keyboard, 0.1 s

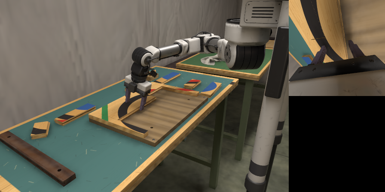R -57 438 958, -19 97 14, 79 23 -57, 72. Base. Camera 488, -1 39 92, 100 3 0

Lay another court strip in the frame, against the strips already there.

> r9 w6 k2 l3
